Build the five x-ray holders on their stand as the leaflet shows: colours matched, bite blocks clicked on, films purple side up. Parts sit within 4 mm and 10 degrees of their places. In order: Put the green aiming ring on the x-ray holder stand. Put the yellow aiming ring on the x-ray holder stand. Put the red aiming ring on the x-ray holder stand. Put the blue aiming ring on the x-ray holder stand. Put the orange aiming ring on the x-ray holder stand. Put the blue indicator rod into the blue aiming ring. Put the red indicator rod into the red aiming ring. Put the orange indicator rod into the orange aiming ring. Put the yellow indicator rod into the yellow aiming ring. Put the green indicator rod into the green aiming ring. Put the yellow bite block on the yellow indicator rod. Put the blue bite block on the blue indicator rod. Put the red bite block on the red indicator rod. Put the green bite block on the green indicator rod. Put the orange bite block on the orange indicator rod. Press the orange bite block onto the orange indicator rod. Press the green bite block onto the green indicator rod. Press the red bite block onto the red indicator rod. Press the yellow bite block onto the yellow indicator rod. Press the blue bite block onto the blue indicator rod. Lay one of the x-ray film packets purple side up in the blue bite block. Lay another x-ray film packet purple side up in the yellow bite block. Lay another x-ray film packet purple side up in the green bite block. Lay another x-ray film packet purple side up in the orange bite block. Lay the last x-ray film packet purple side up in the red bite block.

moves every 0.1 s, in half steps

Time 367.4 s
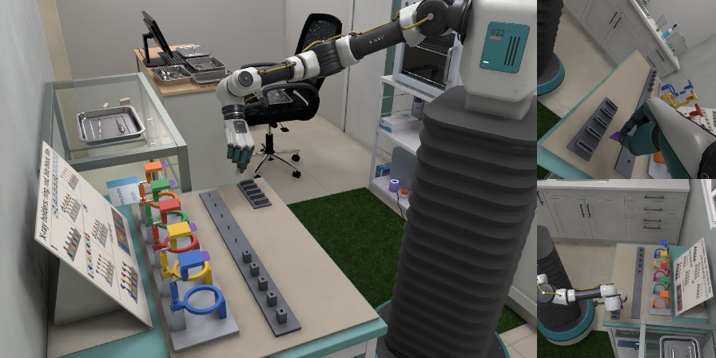C528 R480646538482598497544506410000t515540624i517551625m507545563r490543556l478542551e544585597

R490488441513476532500
R490488441513476532500
R491488443513476532500
R491488443513476532500
R490488444513476532500
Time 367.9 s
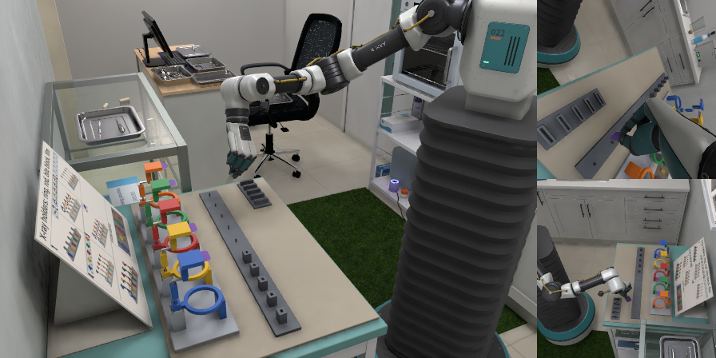C528 R476642523456590501556529423000t515540624i517551625m507545563r490543556l478542551e546594588

R490490444513476532500
R490490444515476533500
R491490443515476533500
R491490443513478532500
R490492444513476532500
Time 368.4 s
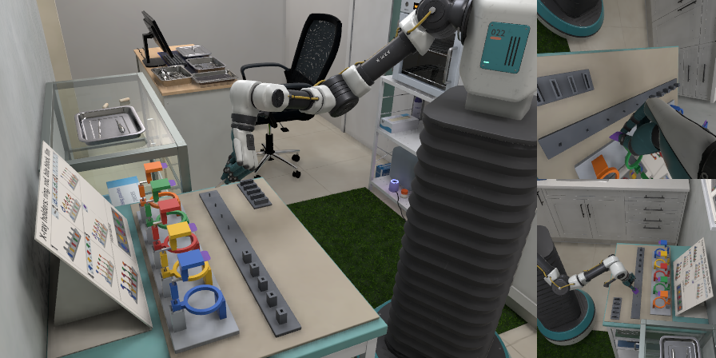C528 R473639509435576500559550437000t515540624i517551625m507545563r490543556l478542551e549605571

R489492446515476533500
R489492446515476533500
R490490444513476532500
R489490446513476532500
R488492445513476532500
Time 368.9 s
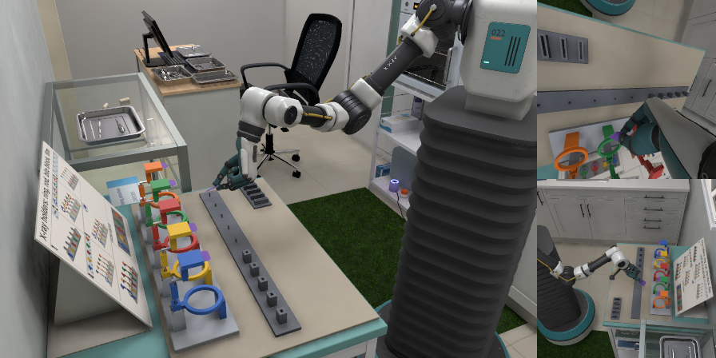C528 R469635493416554492552574458000t515540624i517551625m507545563r490543556l478542551e555611554

R488492445515478533500
R488492448515478533500
R488490448513476532500
R487492447513476532500
R487492447513476532500
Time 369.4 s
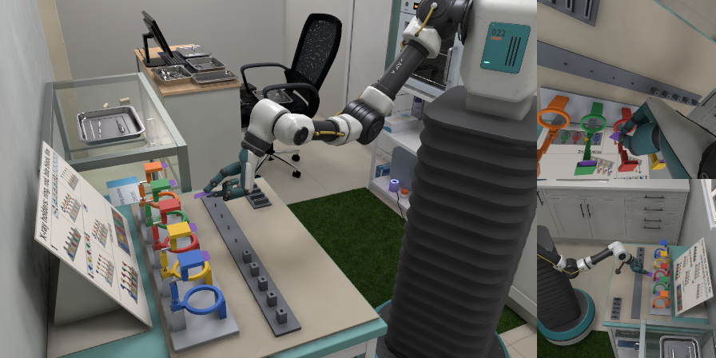C528 R466631478408532479536590477000t515540624i517551625m507545563r490543556l478542551e561612540

R487492447513476532500
R487492449514478530500
R488492455511480528500t502512496
R491494466509484523500
R494496480506488516500
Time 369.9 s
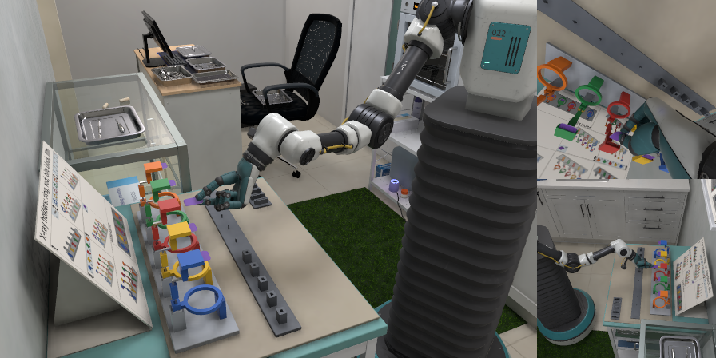C528 R463628465407513465517598491000t515540624i517551625m507545563r490543556l478542551e565611531

R495498492
hold
R500502504
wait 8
R500500507
hold
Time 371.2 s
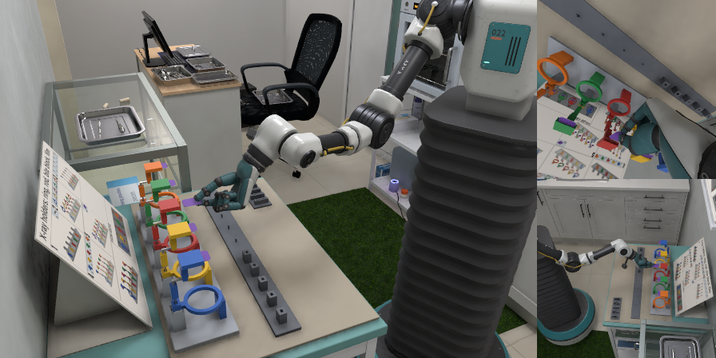C528 R463628464407512464516598492000t515540624i517551625m507545563r490543556l478542551e566611530

hold
hold
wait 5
R497500505497498501500
R492500505496498502500
R488502504494498501500
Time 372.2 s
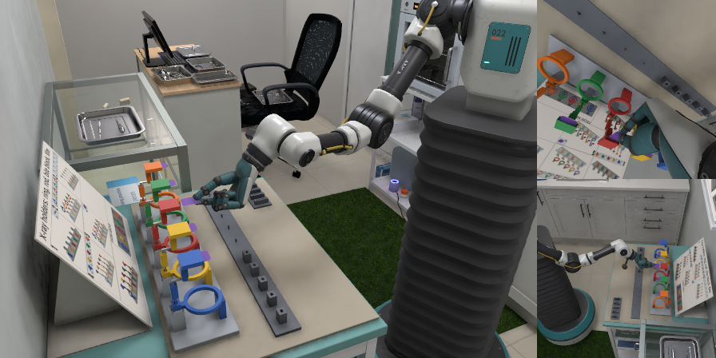C528 R462628465408511463515598491000t515540624i517551625m507545563r490543556l478542551e565611530

R486504503
R483502501497498501500
R482502498
R479500496
R475500494
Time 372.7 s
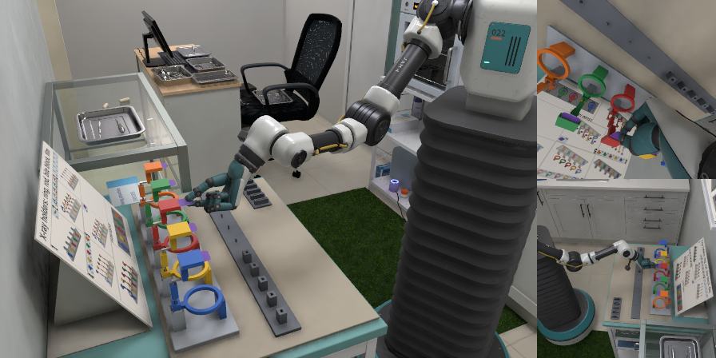C528 R457628463408510462515598490000t515540624i517551625m507545563r490543556l478542551e563608529

R475502494
R477500495
R487502499
hold
hold
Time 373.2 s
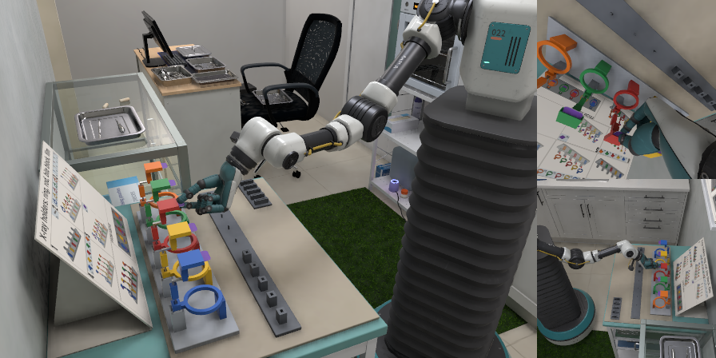C528 R454628461408510462515598490000t515540624i517551625m507545563r490543556l478542551e560604526

hold
hold
hold
hold
Rt503511496i502490496
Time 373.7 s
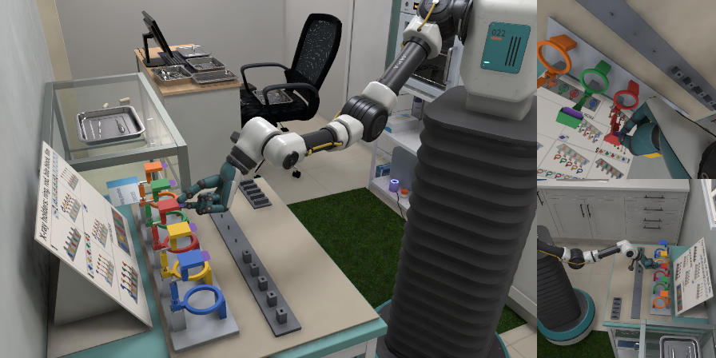C528 R454628461408510462515598490000t515540624i517551625m507545563r490543556l478542551e560604526

Rt501505499i501495499
Rt500499500i500501500
Rt500497500i500502500
Rt500496500i499504500
Rt500493500i499509500m500499504r500499502l500499501
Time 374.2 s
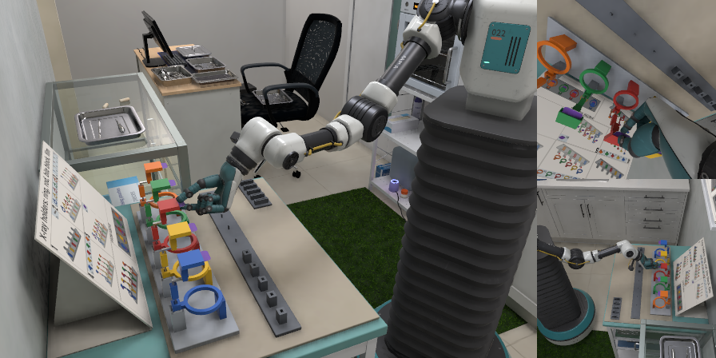C528 R454628461408510462515598490000t515536624i516555626m507545563r490543556l478542551e560604526

Rm500497504r500498506l500500503
Rt500498500i499505500m500499506r500499504l500499504
Rm500500504r500497504l501498506
Rm500500503r500498504
Rm499500502
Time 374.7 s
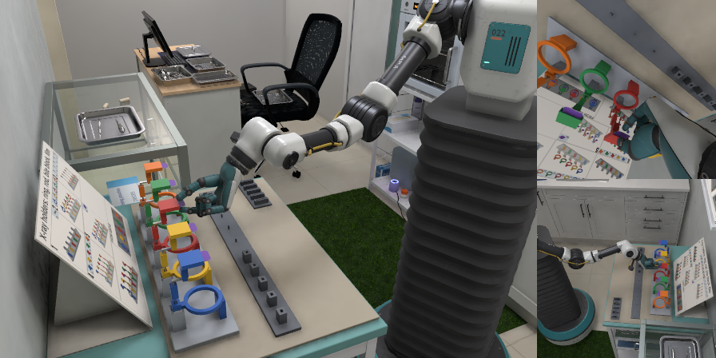C528 R454628461408510462515598490005t515532624i515561626m507543570r490539563l479539558e560604526

Rm499500502r500500502l500500502
Rm500500502r500500502
Rm500500502
Rm500500502r500501501
Rm500501502r500501501
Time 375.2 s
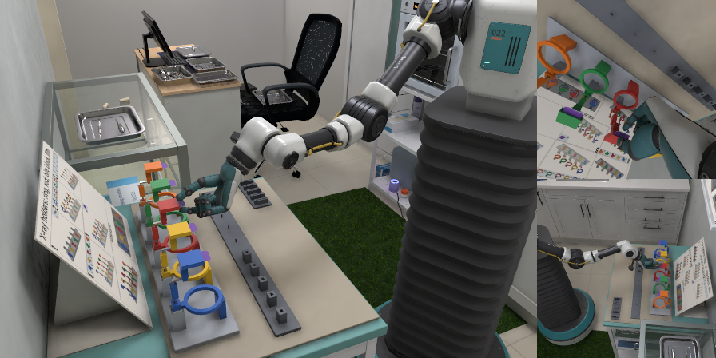C528 R454628461408510462515598490005t515532624i515561626m506543573r490540565l478539559e560604526

hold
hold
hold
hold
hold
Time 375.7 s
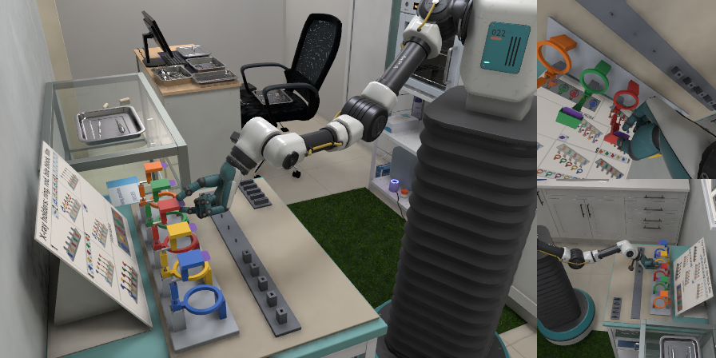C528 R454628461408510462515598490005t515532624i515561626m506544575r490540566l478539559e560604526

hold
R503500507
R514500511
R531500518t500494500i500506500
R554488527t500482500i500518500
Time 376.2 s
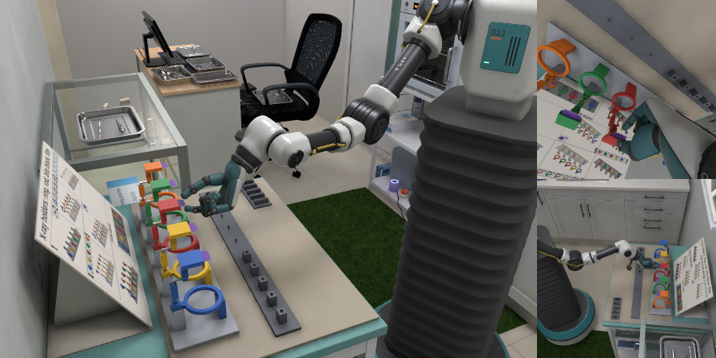C528 R458627463408510462515598490010t515529625i515565626m506544575r490540566l478539559e561607528

R570474535
R575462538
R572460536
R556466528
R537478521
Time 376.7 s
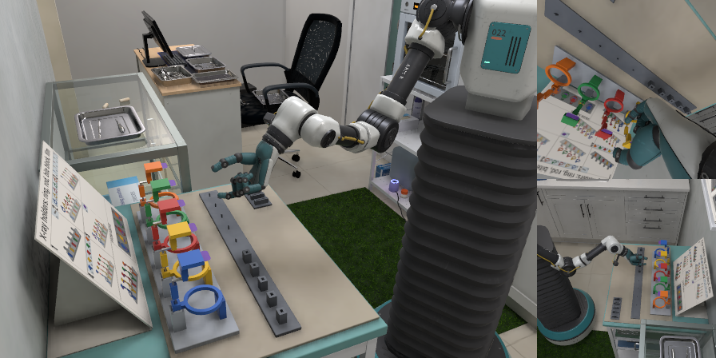C528 R474619469408510461515598490032t515515624i515579626m506544575r490540566l478539559e571617537

R518490513
hold
hold
hold
hold
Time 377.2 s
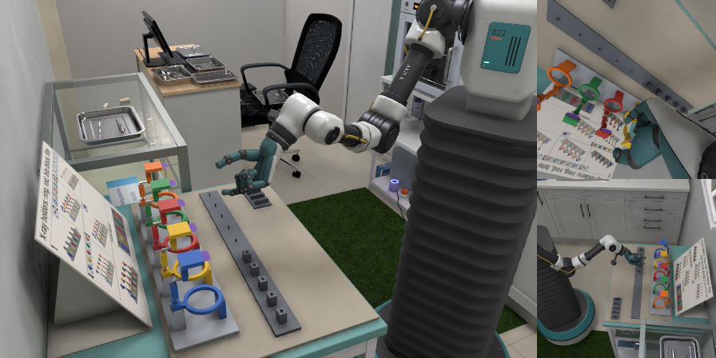C528 R476618470408510462515598490032t515514624i515579626m506544575r490540566l478539559e572618538

hold
hold
hold
hold
hold
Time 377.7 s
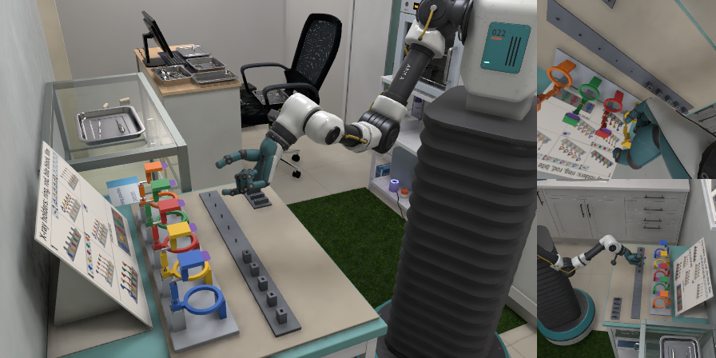C528 R476618470408510462515598490032t515514624i515579626m506544575r490540566l478539559e572618538

done
